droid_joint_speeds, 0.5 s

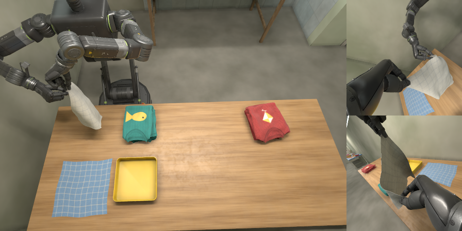R joints 79 63 -72 120 105 -39 45, 414 -80 246, -30 74 -60, 93 37 0, 0, tips 14 39 125, 17 51 126, 6 45 63, -10 43 56, -22 42 51. L joints 108 23 -64 78 106 -83 -38, 503 17 414, 30 -2 -95, 7 100 0, 0, tips 20 -42 125, 17 -52 126, 6 -45 63, -10 -43 56, -22 -42 51. Torso joints 270. Base. Camera 969 443 1074, -42 2 -91, 7 100 -1

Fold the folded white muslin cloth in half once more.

[0.36, -0.03, -0.07, 0.27, -0.72, -0.37, 0.92, 1.00, 0.000, 0.000, 0.000, 0.000, 0.000, 0.000, 0.000, 0.000, 0.000, 0.000, 0.000, 0.000, 0.000, 0.000, 0.000, 0.02, -0.03, -0.17, -0.11, -0.17, 0.12, 0.32, 1.00, 0.000, 0.000, 0.000, 0.000, 0.000, 0.000, 0.000, 0.000, 0.000, 0.000, 0.000, 0.000, 0.000, 0.000, 0.000, 0.001, 0.000, 0.000, 0.000]
